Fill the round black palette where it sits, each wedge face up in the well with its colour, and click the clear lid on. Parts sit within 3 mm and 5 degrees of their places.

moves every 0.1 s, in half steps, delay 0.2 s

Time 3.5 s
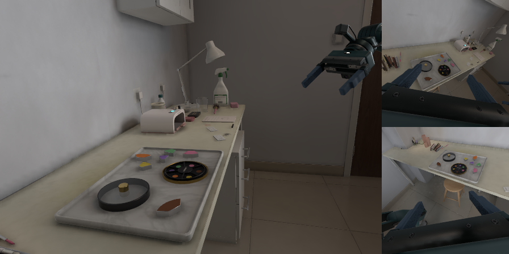C516 R588526415425560474462493592110e698519443 L520482339452548574581492558110e543482229

hold
B504499505
B514497517
B529495533
B543493549
B554492561
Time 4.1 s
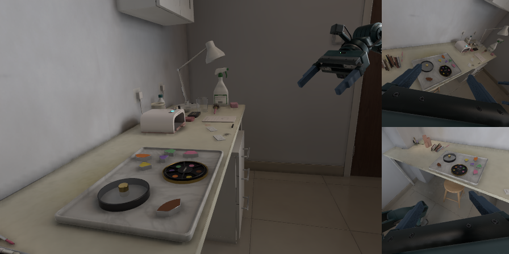C516 R583526416425560471459492591110e695519446 L518481338450547573580492560110e543482229

B560492569
B562492572
B560492570
B555492564
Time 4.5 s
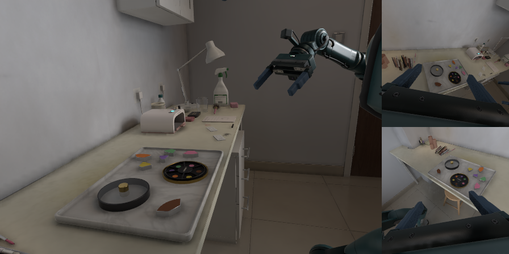C516 R551526422432560458443493582110e659519469 L501482334438548562568492573110e545482230

B546493553
B533494539
B518497523
hold
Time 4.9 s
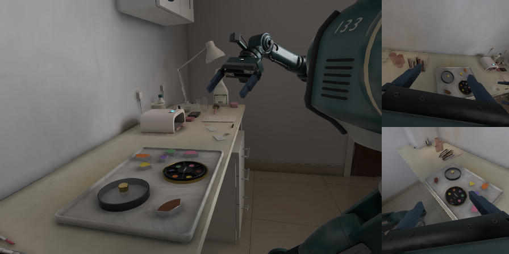C516 R519526421440560447430493571110e615518488 L485482326428548551554492584110e547482232

hold
hold
hold
hold
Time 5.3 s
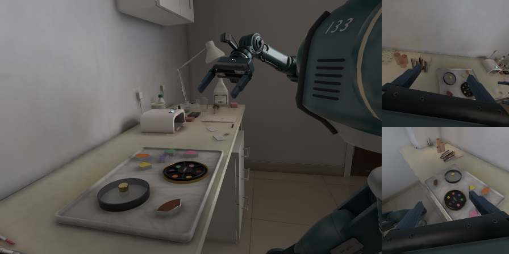C516 R515526420442560446428492569110e605518490 L484482324427547549552492585110e548482232

hold
R484512502502506496460e485490505
R469524507505514493460e467502506
R452534512506522492460e439536496
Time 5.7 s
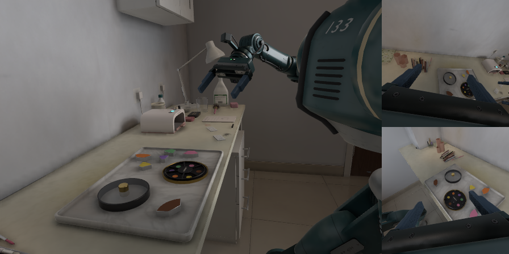C516 R515526420441560446428493569110e606519490 L484482324427548549552492585110e548482232

R441542512507526488460
R434548513508530486460
R431550514509532484463
R432552517507532483500
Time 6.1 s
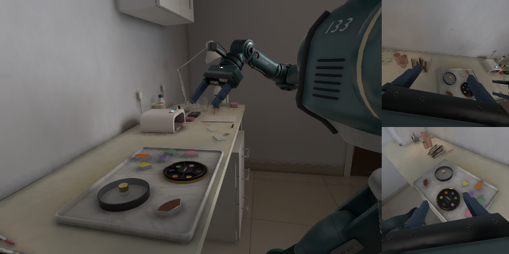C516 R505534423439567458440495580078e594525490 L484482324427548549552492585110e548482232

R432552517506532485500
R434554518504532484500
R435554516504532484500
R437558517502532484500
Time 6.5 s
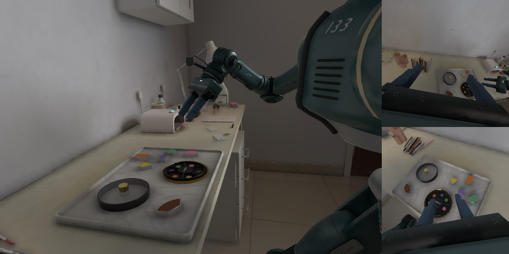C516 R490545427439576476459497591045e576535484 L484482324427548549552492585110e548482232

R441560516502532484500
R448564515501532483500
R455570514500532485500
R466566509500524489500
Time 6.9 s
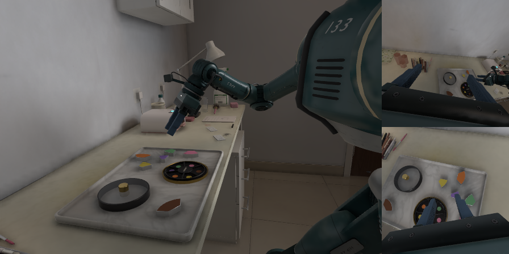C516 R478558430446583490481499598045e564541477 L484482324427548549552492585110e548482232

R481556505
R493538501
R500518500500500500500
hold
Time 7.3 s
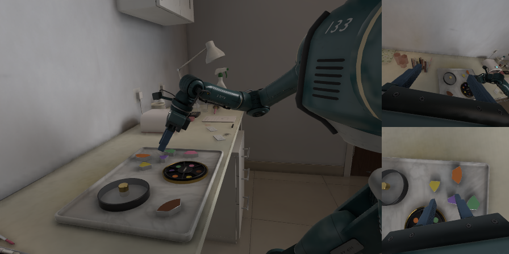C516 R472571432451587497495500600045e558545471 L484482324427548549552492585110e548482232

hold
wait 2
R498510510500502500500
R497520518500504500500
R496526520500504500500
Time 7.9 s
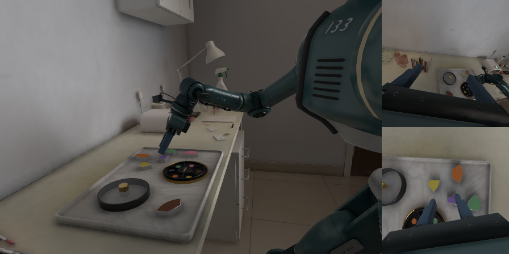C516 R472572432451587497495500600045e559546471 L484482324427548549552492585110e548482232

R498526516500504500500
R498524510
R500520506498502499500
R499514502
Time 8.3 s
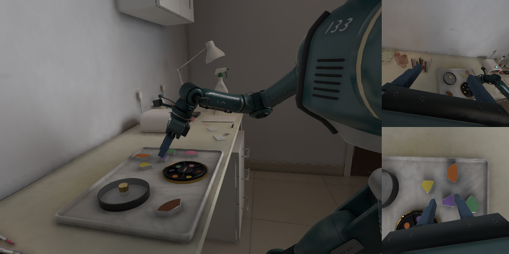C516 R471577435451587499497500600045e561547471 L484482324427548549552492585110e548482232

R499510502500500500481
R498506499
hold
hold
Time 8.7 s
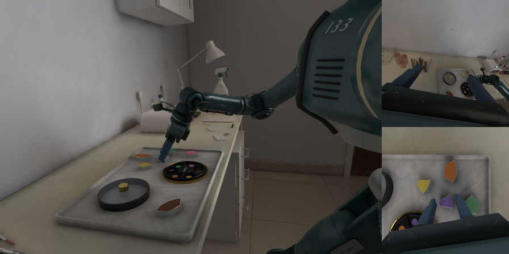C516 R471580436451587499498500600040e562548471 L484482324427548549552492585110e548482232

hold
R500488500
R500476500500498500490
R500468500500486500500
R501470498500470500500
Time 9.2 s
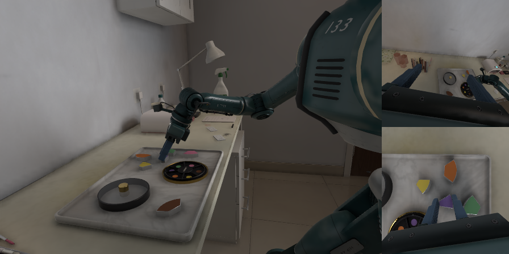C516 R471580436451587499498500600032e562548471 L484482324427548549552492585110e548482232

R502472494500462500500
R507476488500460500500
R509480480500460500500
R509484478500462500500
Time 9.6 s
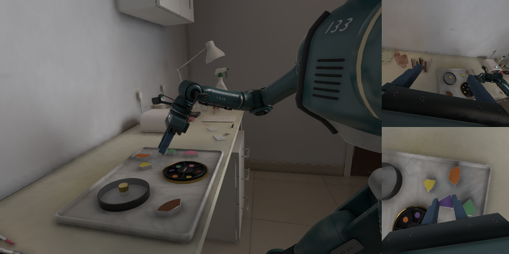C516 R471573436452587490481500598031e562544473 L484482324427548549552492585110e548482232

R513490475500462500500
R513492473500462500500
R513496473500460500500
R513498473500460500500
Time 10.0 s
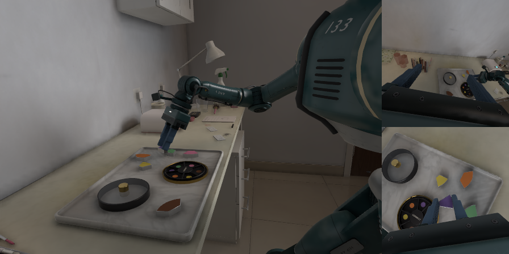C516 R473570431456587477454500589031e561542475 L484482324427548549552492585110e548482232

R513500473500460500500
R514500471501462498500
R514500471501462498500
R515500474500462500500
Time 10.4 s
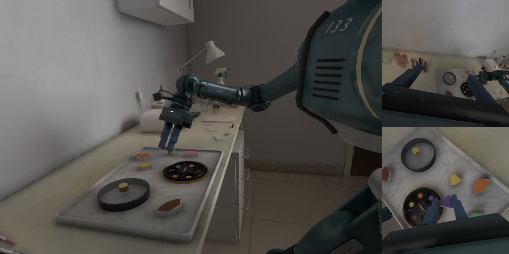C516 R476569425464587466431500572031e560541475 L484482324427548549552492585110e548482232

R515502474500460500500
R513504473500460500500
R513506473500462500500
R513508475500462500500
